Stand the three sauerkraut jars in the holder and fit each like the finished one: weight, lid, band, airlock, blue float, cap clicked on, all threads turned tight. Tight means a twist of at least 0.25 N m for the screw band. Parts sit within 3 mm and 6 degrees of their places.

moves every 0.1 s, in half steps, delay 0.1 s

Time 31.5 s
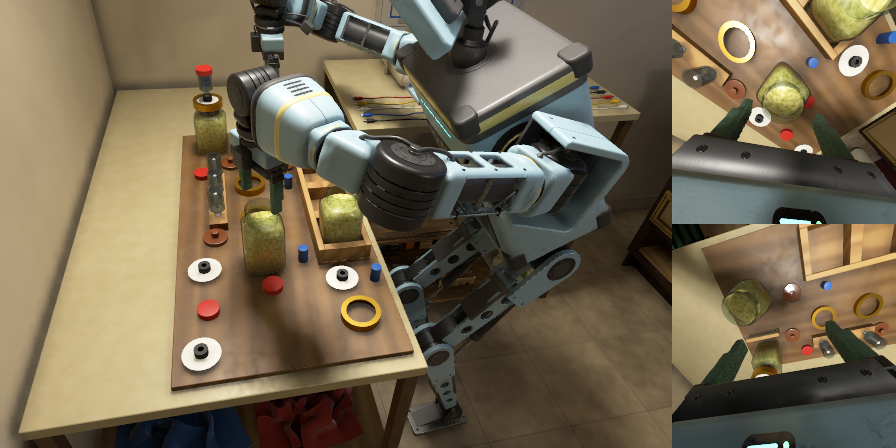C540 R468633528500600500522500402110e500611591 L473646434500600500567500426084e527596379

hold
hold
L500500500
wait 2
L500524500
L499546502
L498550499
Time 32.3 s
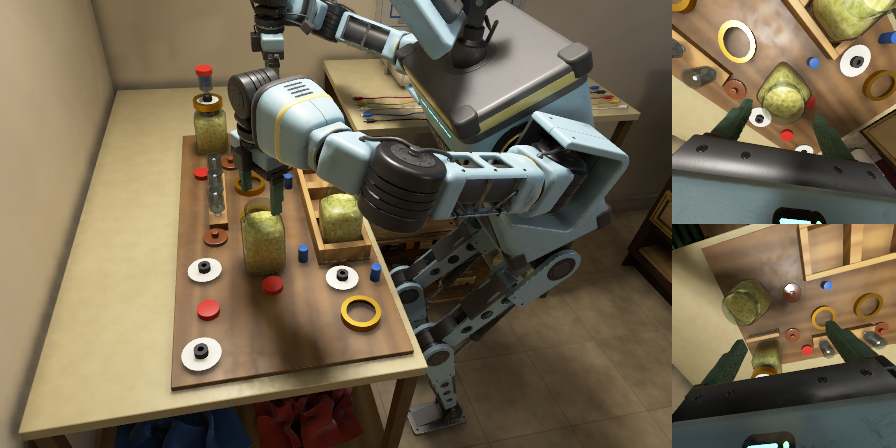C540 R468632528500600500522500402110e500611591 L473651435500600500567500426084e526598378

L498540499
L500522500
hold
L500500500
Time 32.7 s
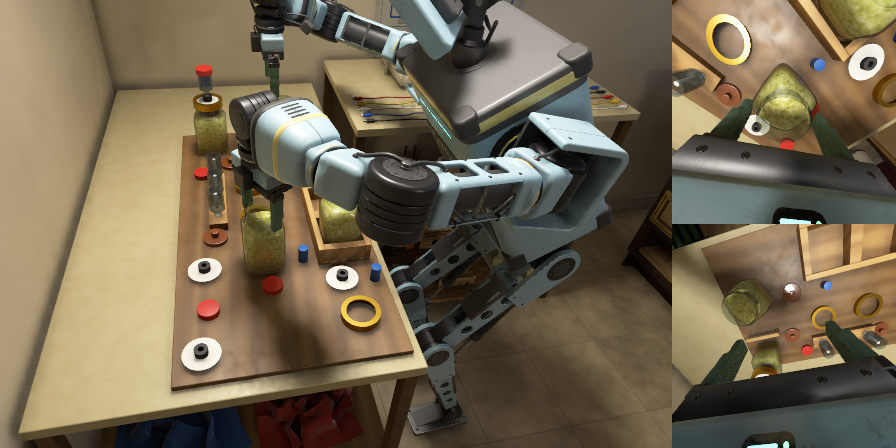C540 R468632528500600500522500402110e500611591 L472657435500600500567500426084e526601378

L500500500500500500468
hold
hold
hold
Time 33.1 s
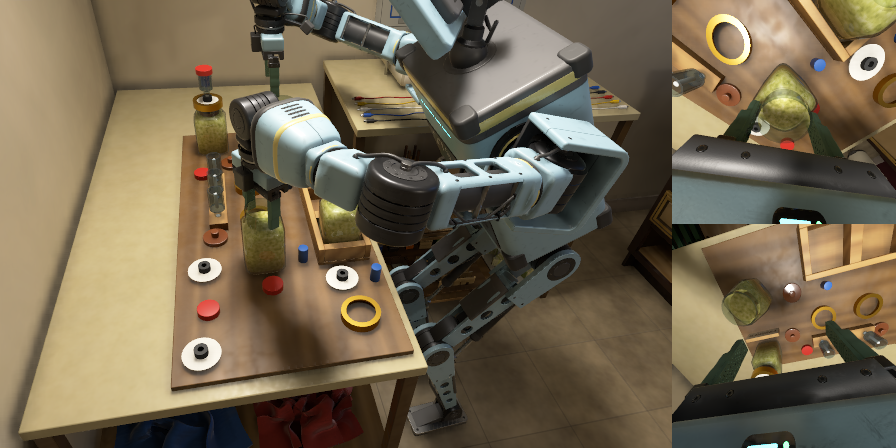C540 R468633528500600500522500402110e500611591 L472657435500600500567500426066e526601378

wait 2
L500482500
L500462500
L499430502
L501402503
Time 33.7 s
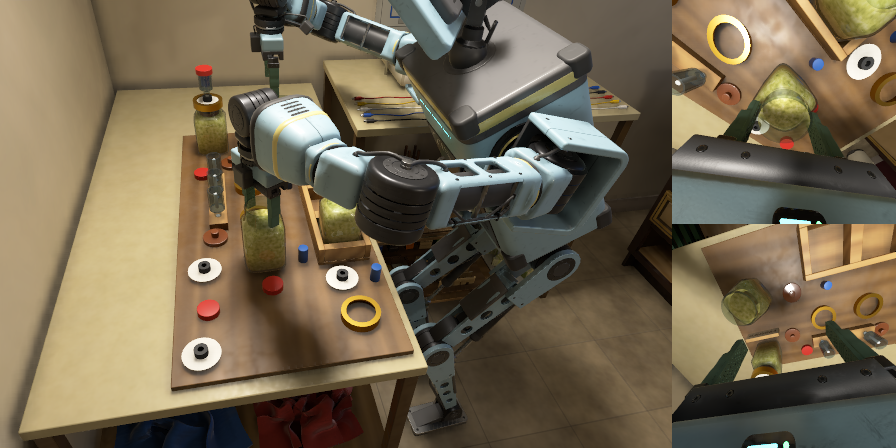C540 R468633528500600500522500402110e500611591 L472650434500600500567500426067e526598378

L499388502e507446517
L499390502e508446520
L503392503e510446522
L508394509
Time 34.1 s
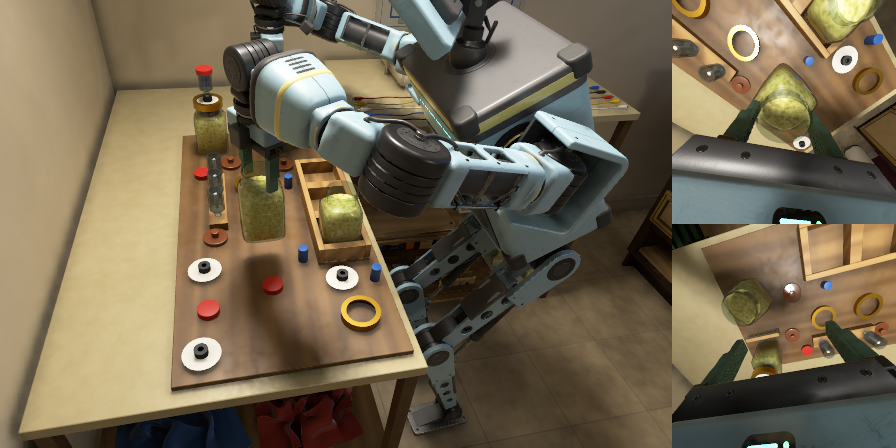C540 R468633528500600500522500402110e500611591 L472630435501600500567500426067e528587382

L527414534499502502500
L546444559
L557472576
L562490581
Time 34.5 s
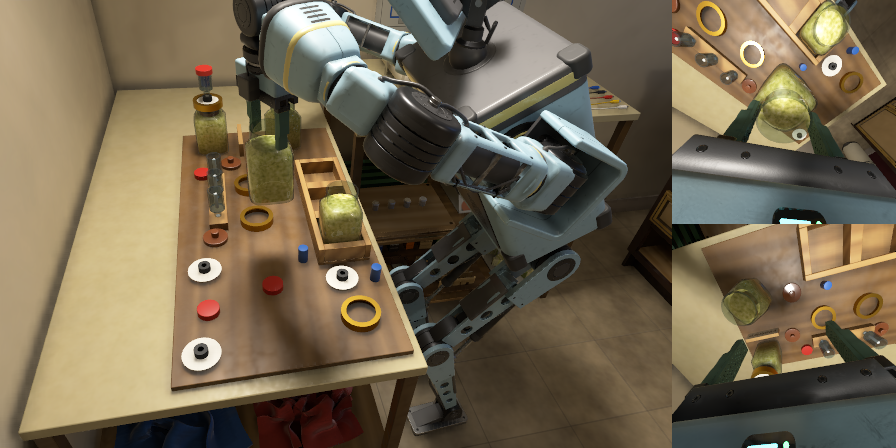C540 R468633528500600500522500402110e500611591 L481614446500600500567500425067e529579388

L564498582e499480529
L566498582500502500500e497480535
L565498584e495482541
L564504582e496480545
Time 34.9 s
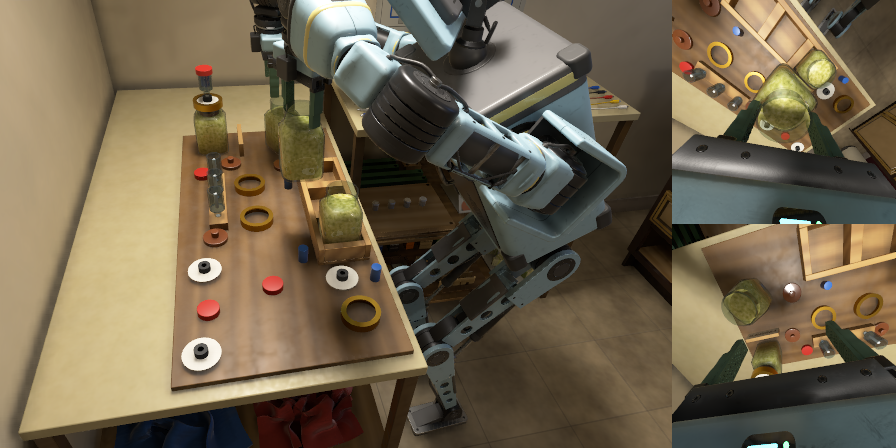C540 R468633528500600500522500402110e500611591 L494615462500600500566500425067e528576396

L555524570e491492539
L545550557e488506532
L525572533e482524515
L507580511e483530501
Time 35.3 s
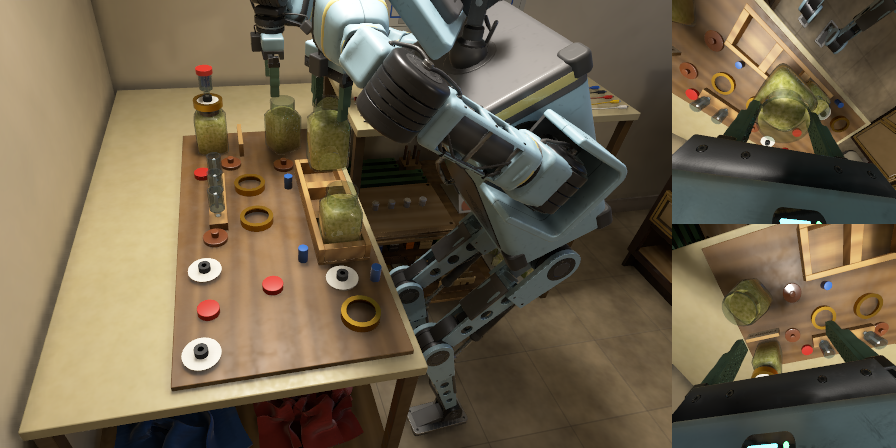C540 R468633528500600500522500402110e500611591 L505624477500600500566500425067e525577402

L501568498e487526494
L501548498e490520497
L500532500e491518501
L500524500e493514502
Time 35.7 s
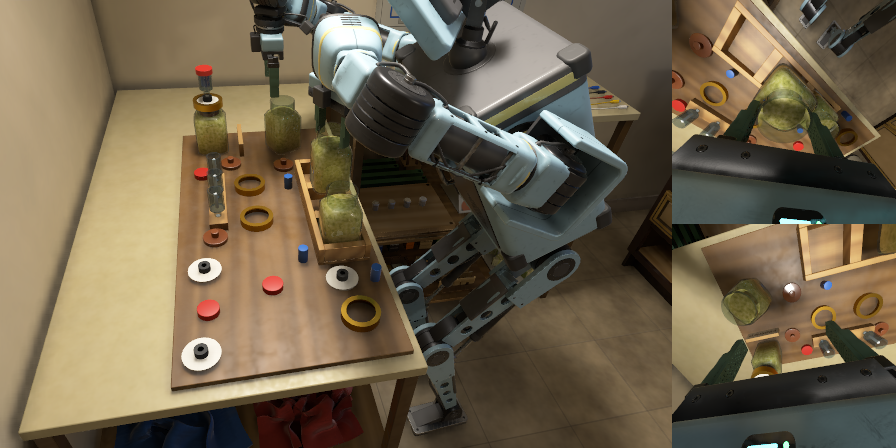C540 R468633528500600500522500402110e500611591 L506638477500600500566500425067e522583401

L500514500500502500500e498504499
L501504498e500500500
L501498498
hold
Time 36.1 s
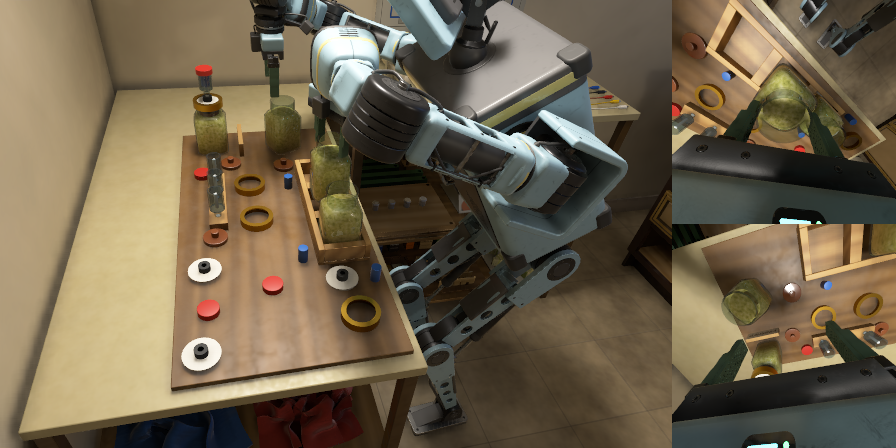C540 R468633528500600500522500402110e500611591 L506642477500600500565500424067e522584401

hold
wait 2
L502504501
L504516501
L502530501
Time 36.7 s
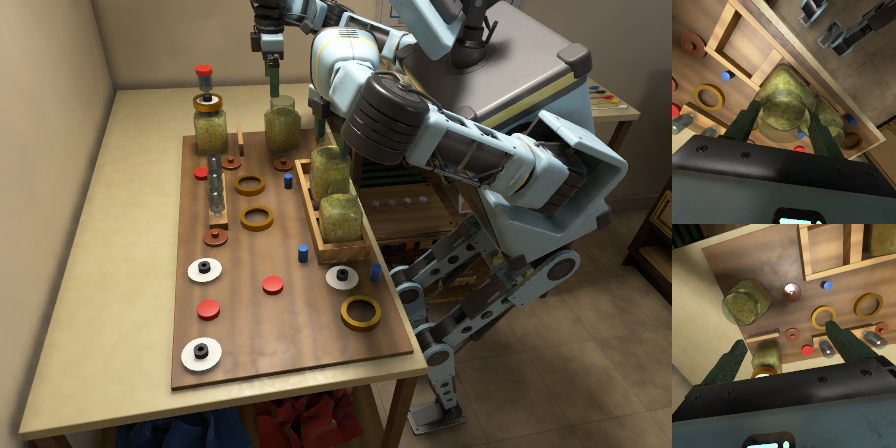C540 R468633528500600500522500402110e500611591 L506645477500600500565500424067e521585401

L502540501
L502538501
L500530500
L500516500
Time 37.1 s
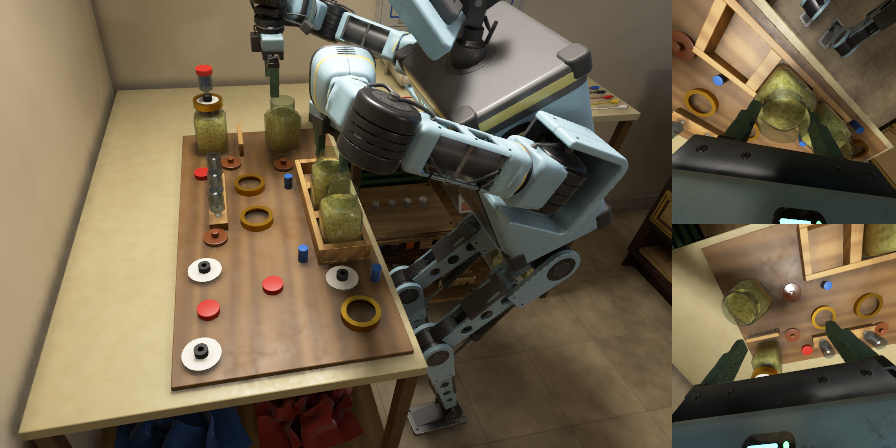C540 R468633528500600500522500402110e500611591 L506654477500600500565500424067e519589401

L502508501
Le501496504
hold
hold
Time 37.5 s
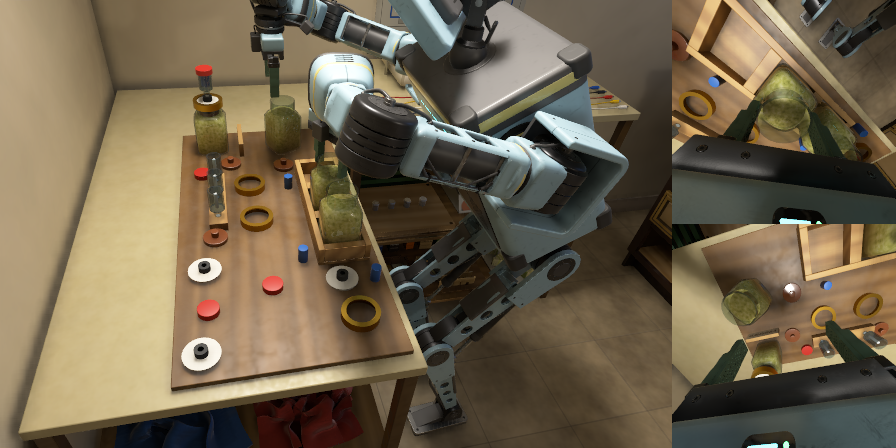C540 R468633528500600500522500402110e500611591 L506655477500600500565500424067e519590401

L500494500
hold
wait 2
L500500500500500500515
hold
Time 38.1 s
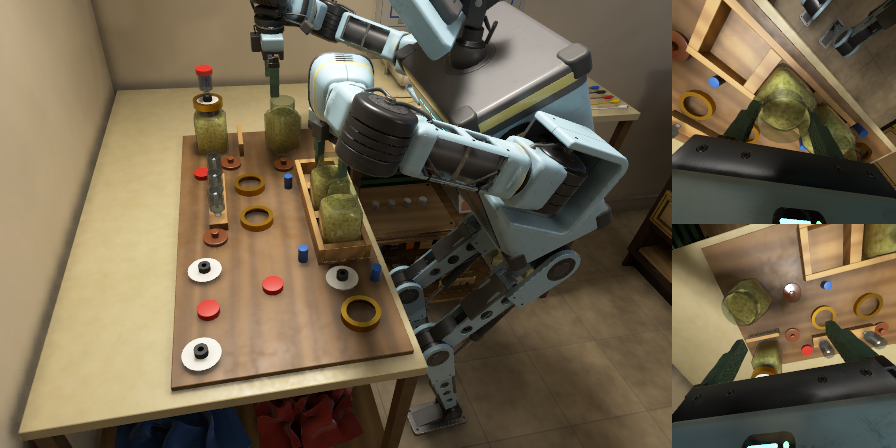C540 R468632528500600500522500402110e500611591 L506655477500600500565500424081e519590401

hold
hold
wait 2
R504510514500500500494e513496517 L502480501e501500498
R507520532500500500484e528492536 L499458497e508482496
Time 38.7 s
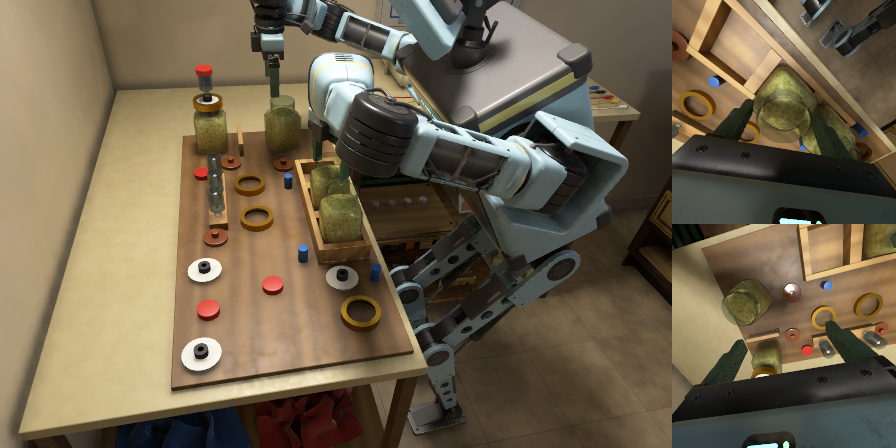C540 R469633529500600500522500402110e501611592 L506654477500600500565500424082e519590401

R509530549e541492549 L488448477500506500500e514474482
R510538560499500502489e547500555 L477450455500514500500
R509542562 L462470431501520498500
R509538557 L452490415501522498500
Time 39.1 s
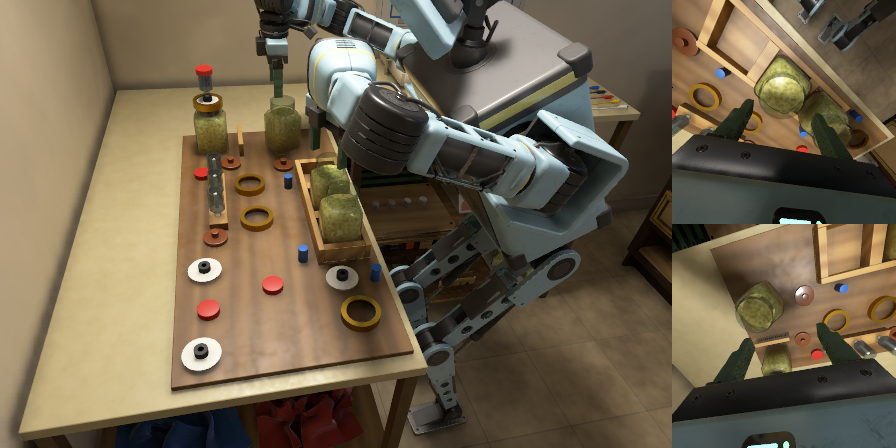C540 R471641542500600500522500402085e511611604 L501643468500600500558500418082e523587393

R506530546 L448500407500522500500
R505522535 L449500405498522499500
R505516518 L450500408498522499500e523512449
R501514504 L448498407500522500500
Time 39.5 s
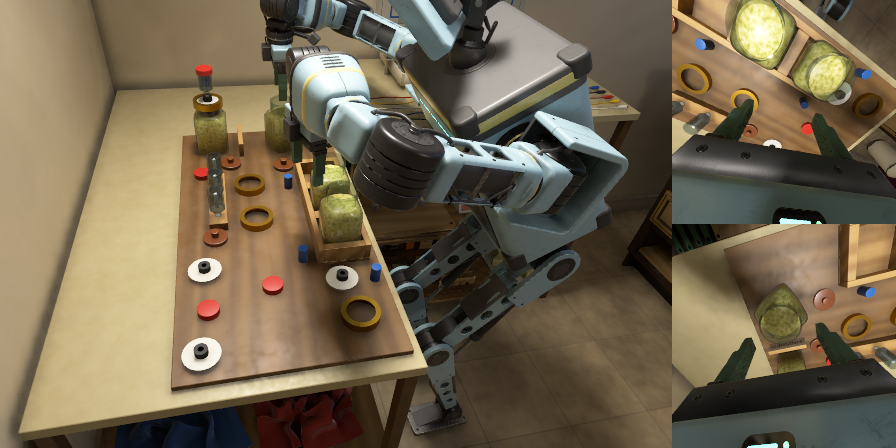C540 R472646549500600500522500402085e517614609 L491643450501600500545500411082e527592380

R500508500 L448498407500524500500
L450504408498524499500
L453514417499522502500
L460526428499518502500
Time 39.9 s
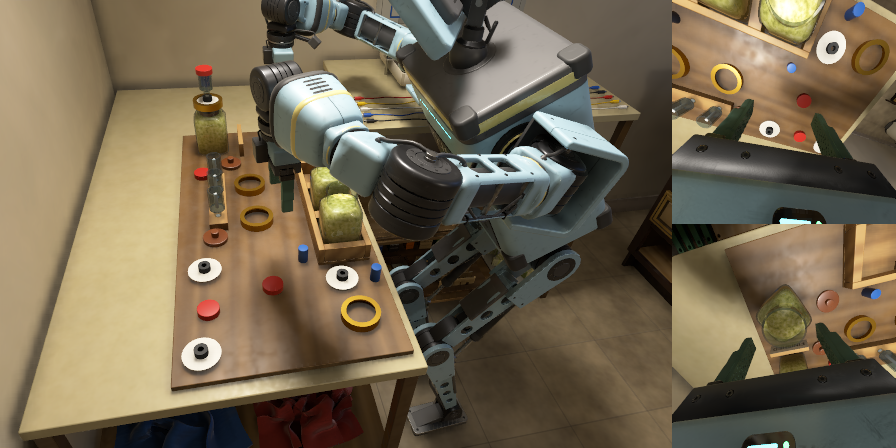C540 R472648549500600500522500402085e517614609 L479644430501600500529500404082e531596371

L475538454498510499500
L487540481
L497526497
L500508500
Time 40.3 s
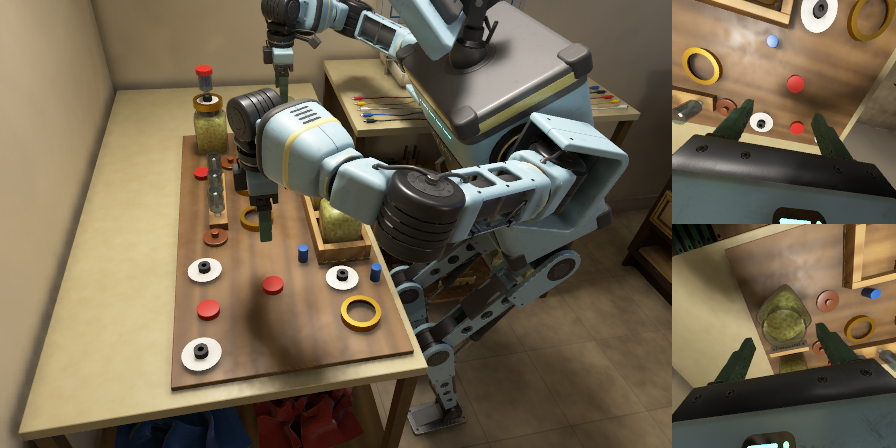C540 R472648549500600500522500402085e517614609 L474652421501600500522500403082e532601369

hold
hold
R501522498
R503542499
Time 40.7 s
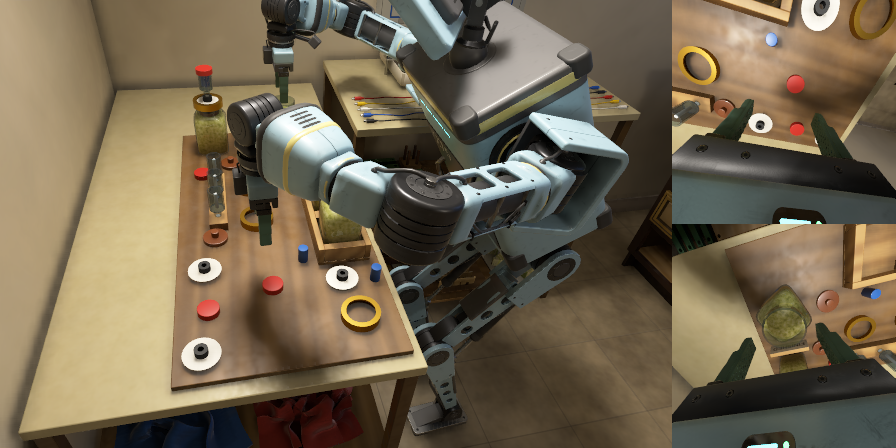C540 R472648549499600500522500402085e517614609 L475652421500600500523500403082e532601369

R502546501
R502538501
R500522500
hold
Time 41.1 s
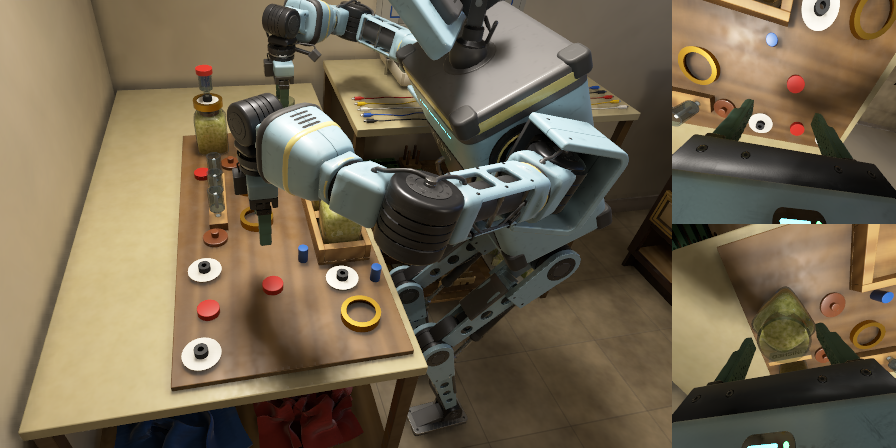C540 R473657549500600500522500402085e519617610 L475652421500600500523500403082e532601369

hold
R500498500500500500467
hold
R500500500
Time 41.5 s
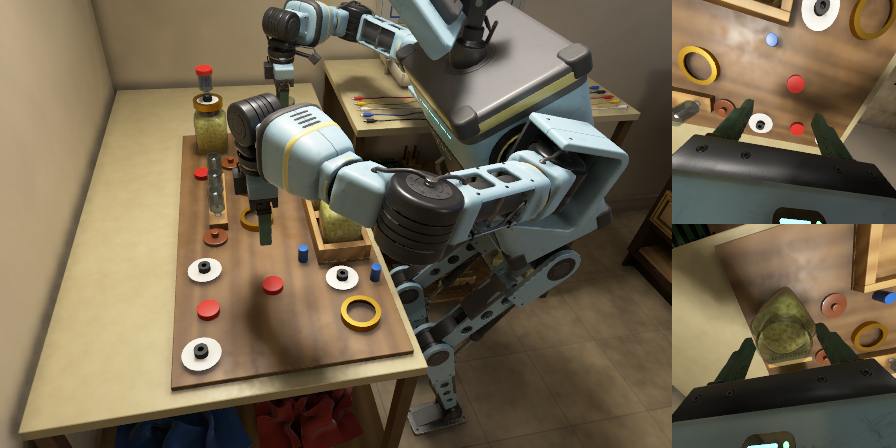C540 R472657549500600500522500402068e519617610 L475652421500600500523500403082e532601369

hold
hold
hold
R500482500500502500500
R503464499500504500500
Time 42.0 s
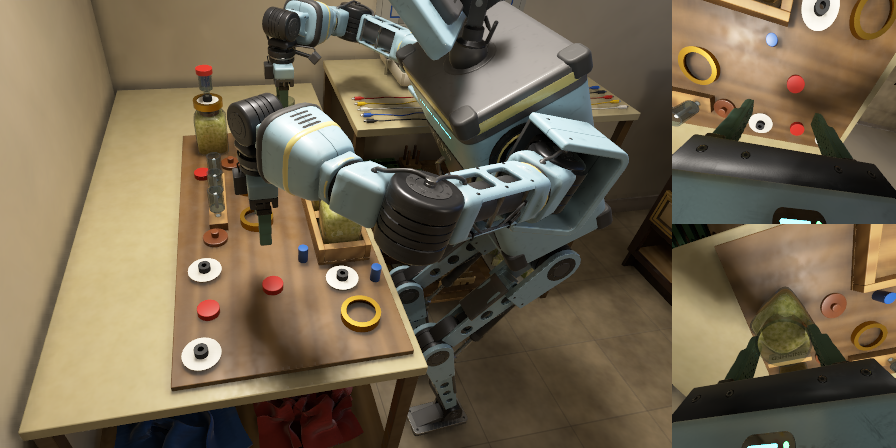C540 R472656549500600500521500402066e518617610 L474652421501600500523499403082e532601369

R509440484500510500500
R520424464500516500500
R532434439499520502500e467470472
R545454420499522502500e461472464
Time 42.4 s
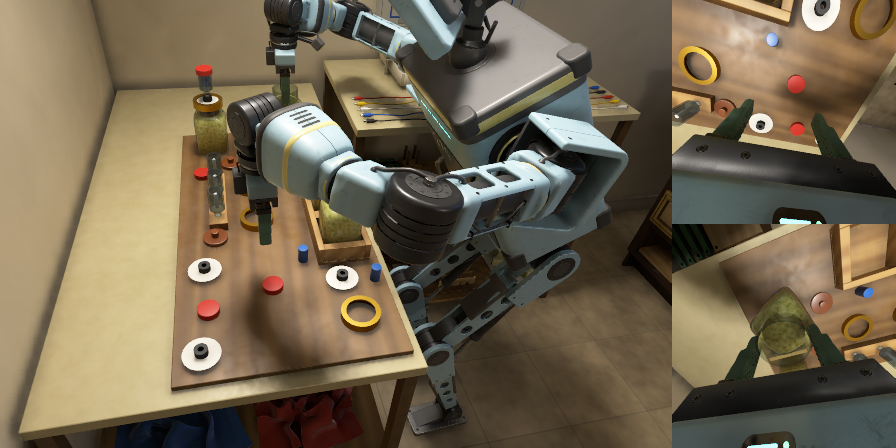C540 R476644542500600500510500401066e513612606 L474652421500600500523499403082e532601369

R553468410500524500500e454480455
R553472410500524500500e453478449 Le500500500
R553476410498522499500e456464441
R553478408498522499500e461450439
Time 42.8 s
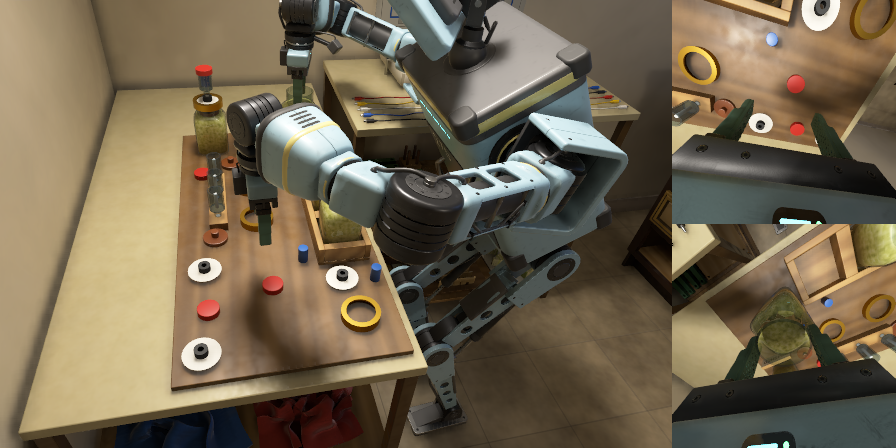C540 R490638520500600500490500401066e503607595 L474652421500600500523499403082e532601369

R550480411500522500500e462454437
R545486420500520500500e463470433
R535496438499516502500e472482445
R524508457500510500500e482490465
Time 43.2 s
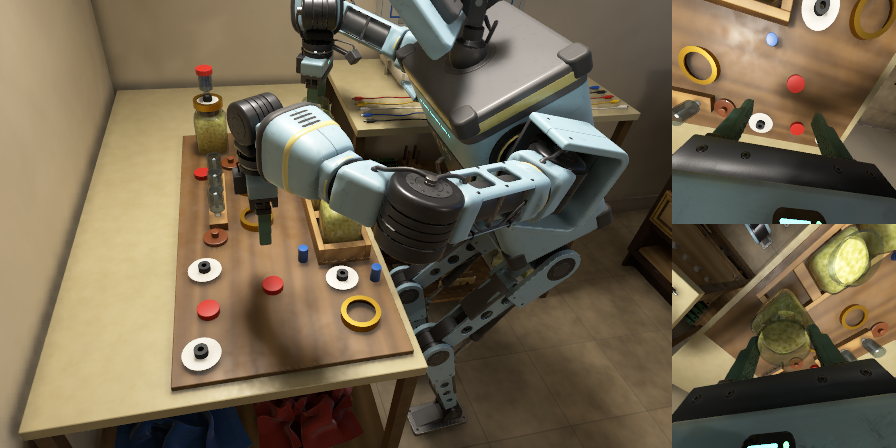C540 R498637505500600500477500403066e496600581 L475652421501600500523500403082e532601369

R511514478
R504518495500502500500
R499516502
R500506500
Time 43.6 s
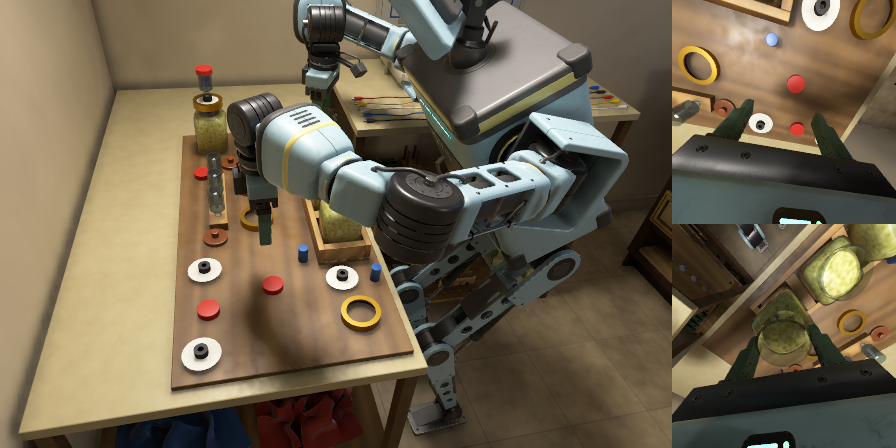C540 R499642503500600500475500403066e494601579 L474652421500600500523500403082e532600369

hold
hold
R500494500
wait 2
R502504501
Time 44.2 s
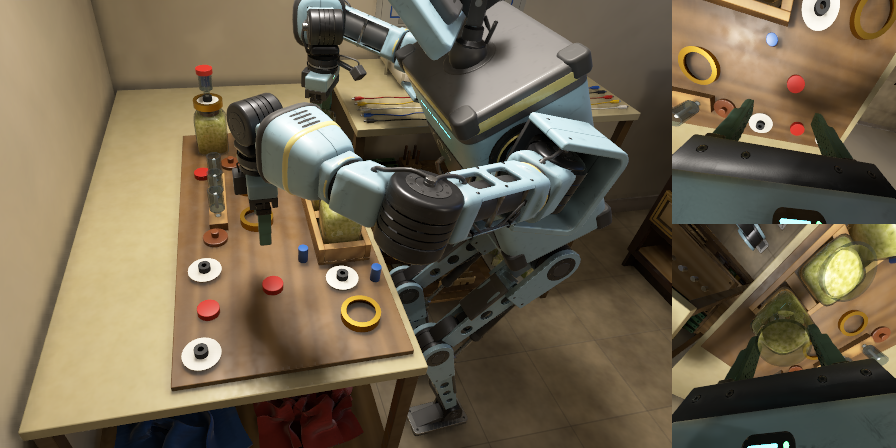C540 R499642503500600500475500403066e494601579 L474652421500600500523500403082e532600369

R503518503500498500500
R501532503
R500542500
R500540500
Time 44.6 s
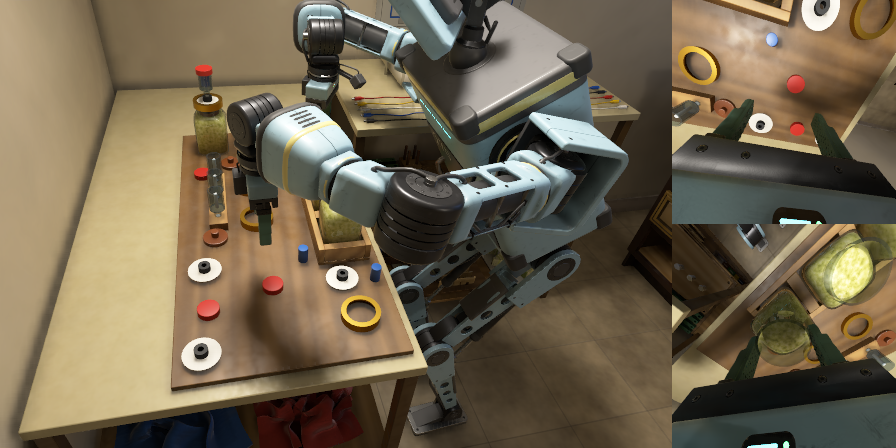C540 R500650503500600500476500403066e494605580 L475652421500600500523500403082e532600369

R500530500
R502516501
R502506501
hold
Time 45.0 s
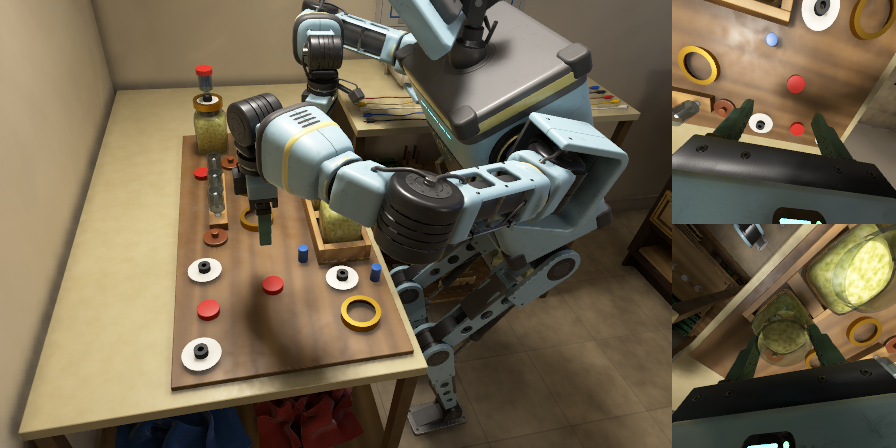C540 R500655503500600500476500403066e494608580 L475652421500600500523500403082e532600369

R500500500
hold
hold
R500494500500500500500
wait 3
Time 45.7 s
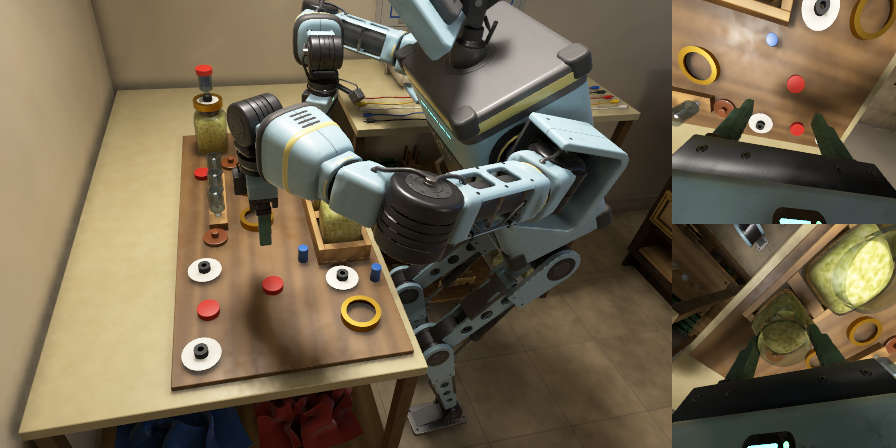C540 R500655503500600500476500403066e494608580 L474652421500600500523500403082e532600369

R500500500500500500514
hold
hold
hold
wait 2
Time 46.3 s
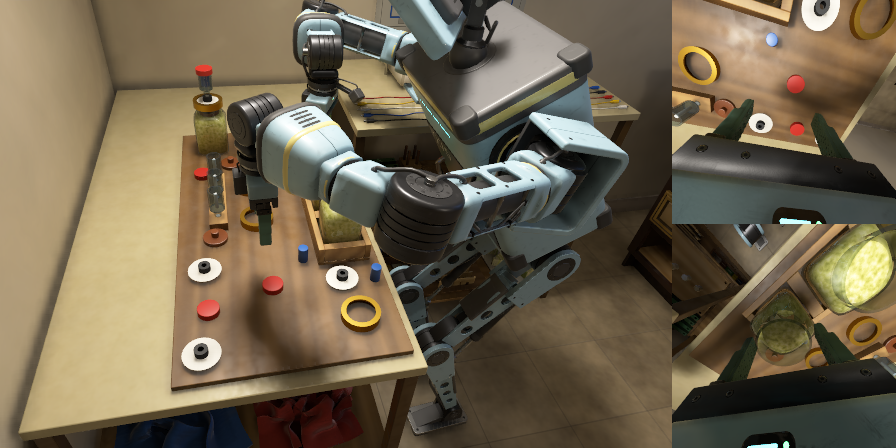C540 R500655503500600500476500403080e494608580 L475652421500600500523500403082e532600369

R502480501
R499460504500498500491
R480450517500490500500
R458452533500480500483
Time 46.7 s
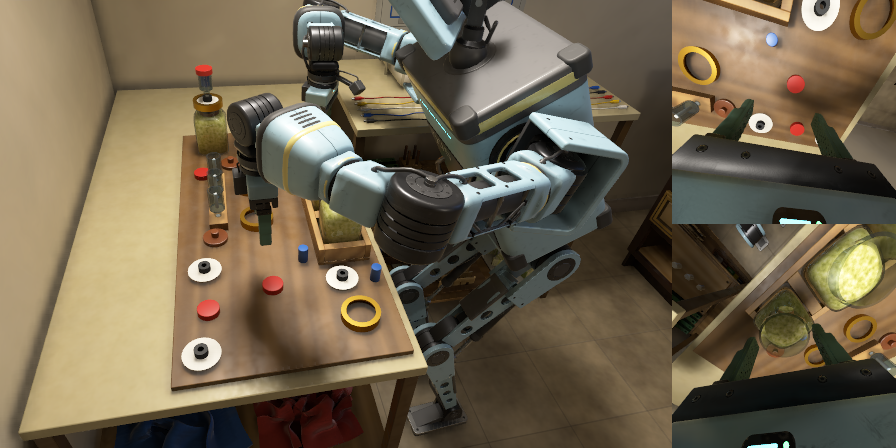C540 R498648505500600500479500402071e495605581 L475652421500600500523500403082e532600369

R437470551500474500500
R423494561500470500486
R420512564500468500500
R426528560500466500490
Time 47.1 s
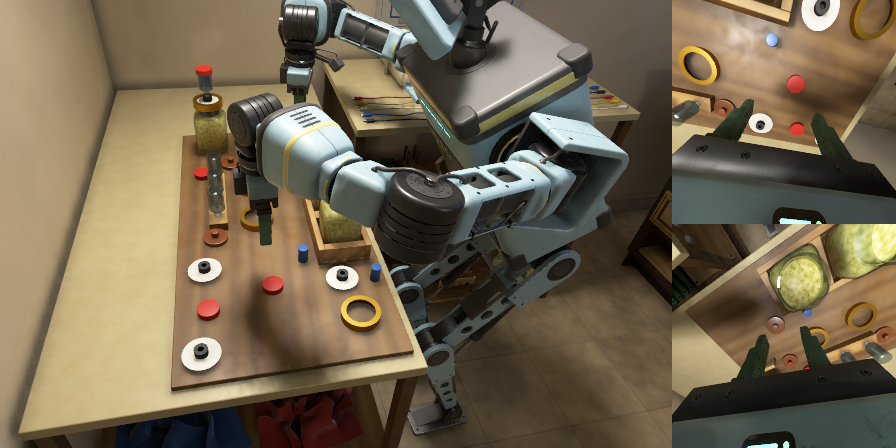C540 R480646518500600499504499400037e500608591 L475652421500600500523500403082e532600369

R449560540502468501500e517524526
R474590521502470501500
R489600507499482502500
R497594501
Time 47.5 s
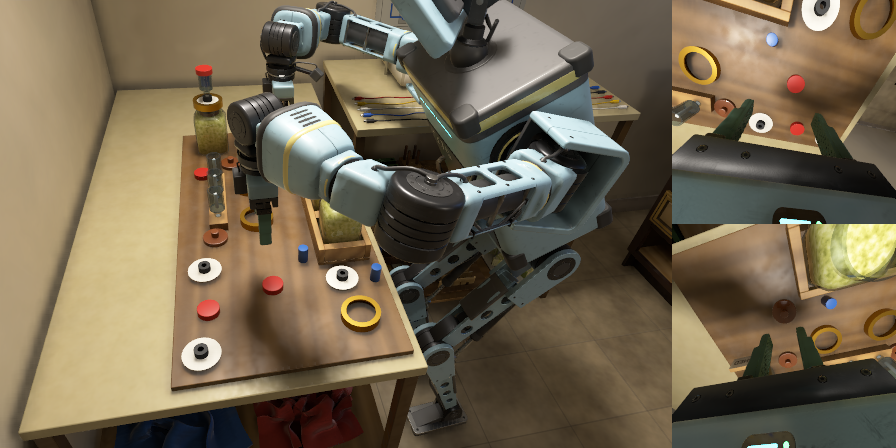C540 R475663523500600500521500402034e503616595 L475652421500600500523500403082e532600369

R500572500
R500552500502500501500
R500532500
R501518498
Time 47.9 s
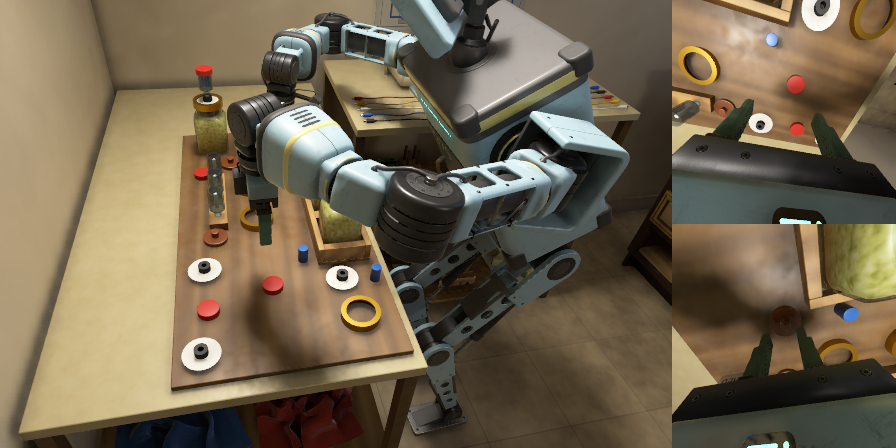C540 R475676523500600500522500402034e503621595 L475652421500600500523500403082e532600369

R500508500
hold
hold
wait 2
R503514497
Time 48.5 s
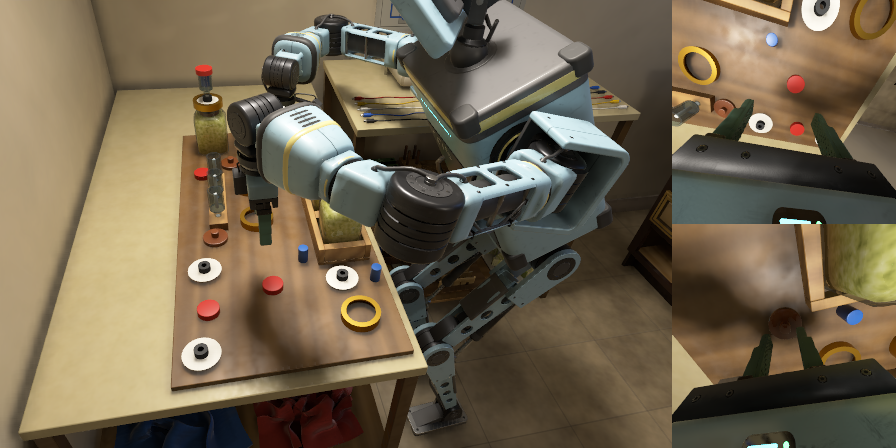C540 R475676523500600500522500402034e503621595 L475652421500600500523500403082e532600369

R506530496
R505534497
R501526498
R500514500
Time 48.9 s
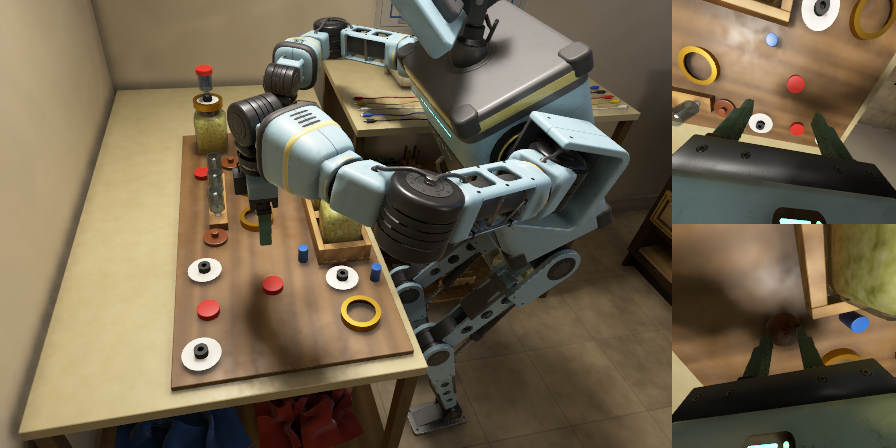C540 R476682522500600500522500402034e503624595 L475652421500600500523500403082e532600369

hold
hold
R500500500500500500475
hold
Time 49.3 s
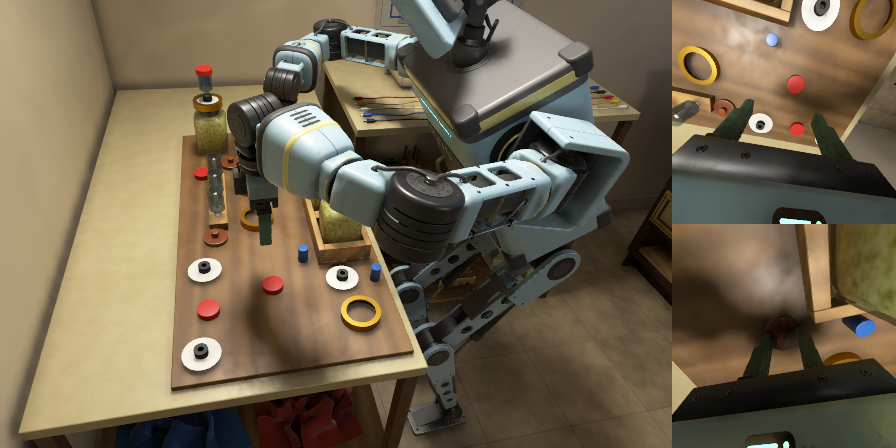C540 R476683522500600500522500402023e503624595 L475652421500600500523500403082e532600369

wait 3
R500500500500500500493
hold
hold
R500482500e499488502
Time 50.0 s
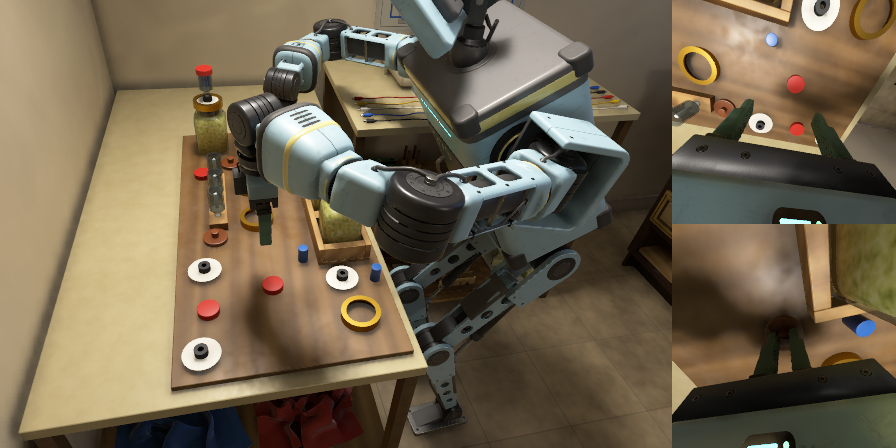C540 R476683522500600500522500402016e503624595 L475652421500600500523500403082e532600369

R500460500e499474504
R500434500
R500412500
R503398499
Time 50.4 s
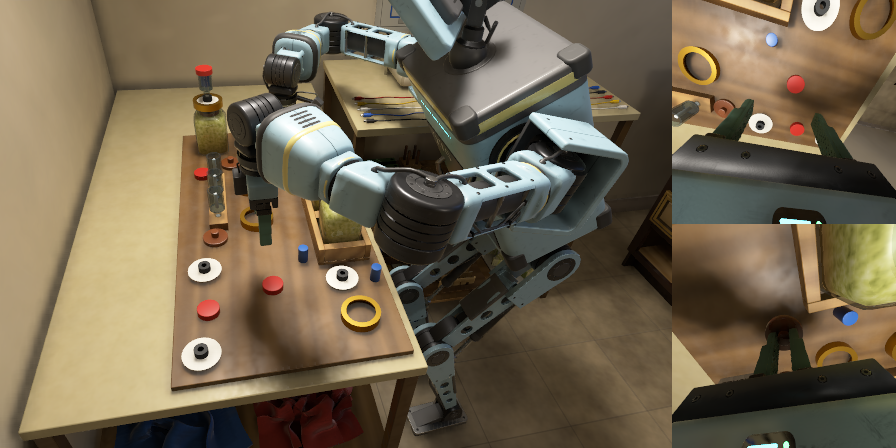C540 R476666522500600500522500402016e503618595 L475652421500600500523500403082e532600369

R506396496
R520400485498500499500
R537410470e488454479
R557426455
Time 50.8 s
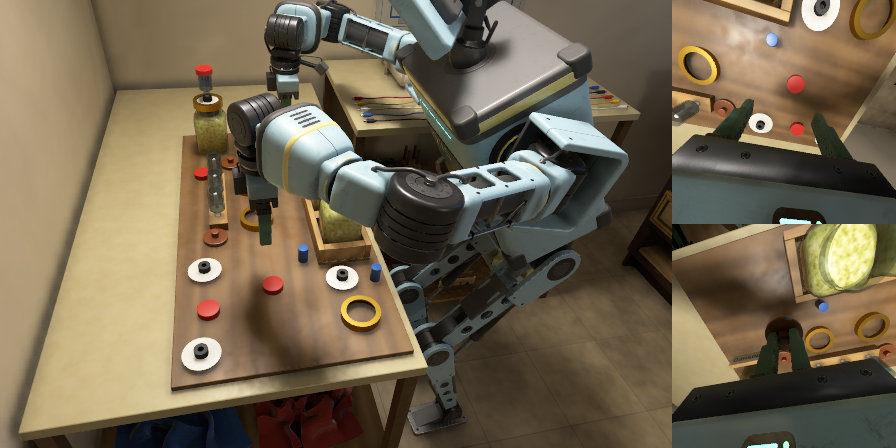C540 R480648519500600499521500402016e501609592 L475652421500600500523500403082e532600369

R571444443
R574456442
R568462446
R553482459
